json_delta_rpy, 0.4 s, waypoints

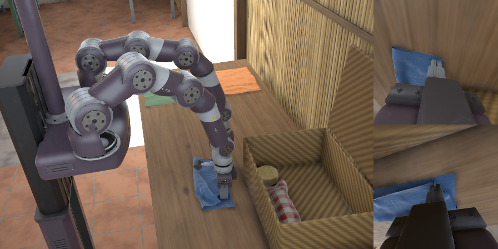R 443 -72 21, 0 0 -100, -14 -99 0, 2. L 482 139 22, -8 2 -100, 98 -18 -8, 2. Base. Camera 204 -1091 1011, 10 83 -54, 98 -17 -8

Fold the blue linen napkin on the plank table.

{"right": {"position": {"x": -0.3, "y": -0.4, "z": -3.0}, "grip": 0.06}, "left": {"position": {"x": 0.9, "y": 0.1, "z": -1.1}, "rotation": {"roll": -0.5, "pitch": -1.3, "yaw": 0.0}, "grip": 0.00}, "base": {"forward": 0.1, "left": 0.0, "turn_left": 0.0}}
